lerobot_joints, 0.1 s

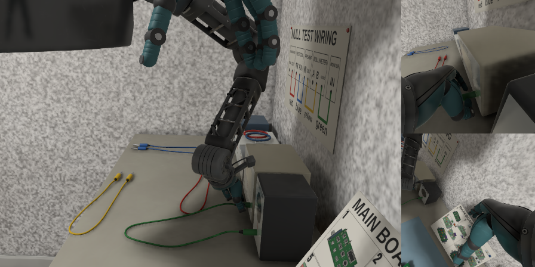R joints 50 40 -37 138 64 -97 18, 390 -96 464, 8 -10 -99, 60 80 -3, 96, tips 15 -12 123, 21 106 124, 4 106 125, -13 107 122. L joints 46 52 -117 110 32 -95 -140, 235 369 29, 35 23 -91, 56 -83 0, 11, tips 15 -28 106, 17 -65 108, 7 -44 66, -10 -42 59. Torso joints 688. Base. Camera 587 -414 495, -51 81 -30, 84 54 2
{"right_j1.pos": 49.8, "right_j2.pos": 40.1, "right_j3.pos": -37.3, "right_j4.pos": 138.0, "right_j5.pos": 63.5, "right_j6.pos": -97.4, "right_j7.pos": 17.5, "right_grip.pos": 100, "right_thumb_x.pos": 15.0, "right_thumb_y.pos": -12.0, "right_thumb_z.pos": 123.1, "right_index_x.pos": 21.1, "right_index_y.pos": 105.7, "right_index_z.pos": 124.2, "right_middle_x.pos": 4.0, "right_middle_y.pos": 106.3, "right_middle_z.pos": 125.3, "right_ring_x.pos": -12.5, "right_ring_y.pos": 106.7, "right_ring_z.pos": 121.6, "left_j1.pos": 46.0, "left_j2.pos": 52.2, "left_j3.pos": -117.0, "left_j4.pos": 110.1, "left_j5.pos": 31.7, "left_j6.pos": -95.3, "left_j7.pos": -140.3, "left_grip.pos": 11, "left_thumb_x.pos": 14.8, "left_thumb_y.pos": -28.4, "left_thumb_z.pos": 106.0, "left_index_x.pos": 17.5, "left_index_y.pos": -64.7, "left_index_z.pos": 107.9, "left_middle_x.pos": 6.6, "left_middle_y.pos": -43.9, "left_middle_z.pos": 66.1, "left_ring_x.pos": -10.0, "left_ring_y.pos": -41.8, "left_ring_z.pos": 58.6, "t1.pos": 688.0, "forward.pos": 0.0, "left.pos": 0.0, "turn_left.pos": 0.0}

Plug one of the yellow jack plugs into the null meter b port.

{"right_j1.pos": 49.8, "right_j2.pos": 40.1, "right_j3.pos": -37.3, "right_j4.pos": 138.0, "right_j5.pos": 63.5, "right_j6.pos": -97.4, "right_j7.pos": 17.6, "right_grip.pos": 100, "right_thumb_x.pos": 14.9, "right_thumb_y.pos": -12.0, "right_thumb_z.pos": 123.1, "right_index_x.pos": 21.1, "right_index_y.pos": 105.6, "right_index_z.pos": 124.3, "right_middle_x.pos": 3.9, "right_middle_y.pos": 106.3, "right_middle_z.pos": 125.3, "right_ring_x.pos": -12.6, "right_ring_y.pos": 106.7, "right_ring_z.pos": 121.6, "left_j1.pos": 45.6, "left_j2.pos": 53.0, "left_j3.pos": -117.5, "left_j4.pos": 113.8, "left_j5.pos": 31.1, "left_j6.pos": -97.6, "left_j7.pos": -138.3, "left_grip.pos": 40, "left_thumb_x.pos": 14.8, "left_thumb_y.pos": -10.4, "left_thumb_z.pos": 119.0, "left_index_x.pos": 15.5, "left_index_y.pos": -89.7, "left_index_z.pos": 123.9, "left_middle_x.pos": 6.6, "left_middle_y.pos": -43.9, "left_middle_z.pos": 72.1, "left_ring_x.pos": -10.0, "left_ring_y.pos": -40.8, "left_ring_z.pos": 63.6, "t1.pos": 688.0, "forward.pos": 0.0, "left.pos": 0.0, "turn_left.pos": 0.0}
